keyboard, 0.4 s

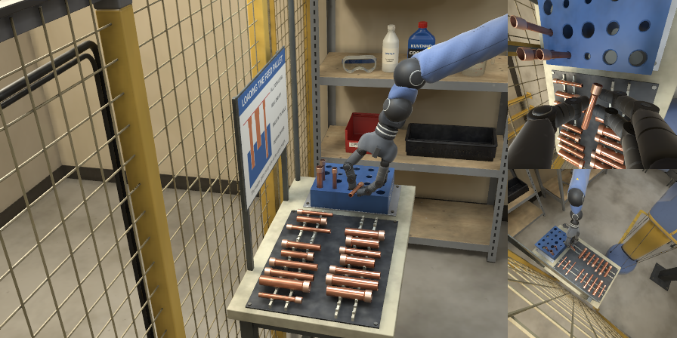R 249 858 1513, -39 92 2, 87 38 -30, 8, tips 0 -16 176, 15 19 177, -15 11 178. Base. Camera 976, -3 46 89, 100 7 0

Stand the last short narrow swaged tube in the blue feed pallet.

> d3 r12 w16 k26 e40 j11 x8
